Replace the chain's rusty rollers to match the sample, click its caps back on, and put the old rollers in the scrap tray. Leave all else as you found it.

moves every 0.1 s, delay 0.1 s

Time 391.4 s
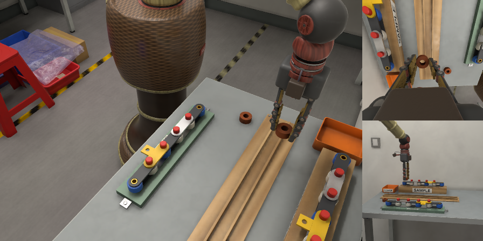C546 R571635383499600501416499555036e529512463

R551498521
R550501522
R550504521
R549508521
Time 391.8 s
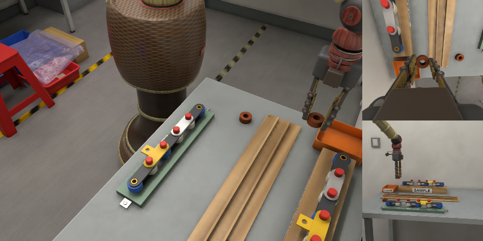C546 R593636391499600501416499555036e540516466

R548513521
R544519519
R538526517
R527530513
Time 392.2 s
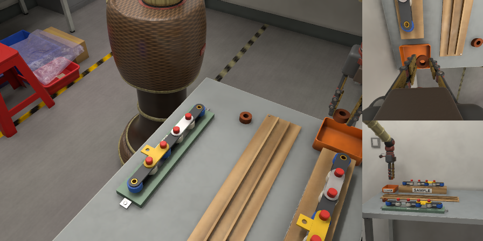C546 R613643399499600501416498555036e552526468

R516528508
R507522504
R502514502499500499500
R500507501
